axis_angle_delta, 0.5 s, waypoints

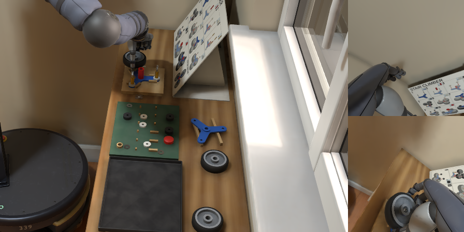R 426 -105 827, 0 0 -100, 34 94 0, 50, tips 15 3 125, 16 90 126, 6 45 63, -10 43 56, -22 42 51. L 610 -23 1314, 0 0 -100, -100 0 0, 96, tips 15 12 123, 21 -106 124, 4 -106 125, -13 -107 122, -28 -104 102. Camera 111 -1605 1815, 24 74 -63, 97 -24 8

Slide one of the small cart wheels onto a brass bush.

right position: 0.0 0.0 -0.3; gripper: 3.4; thumb: 0.1 2.3 -0.1; index: 0.0 -2.1 -0.1; middle: 0.0 0.0 0.0; ring: 0.0 0.0 0.0; little: 0.1 -0.1 0.0
left position: 0.0 0.1 -0.1
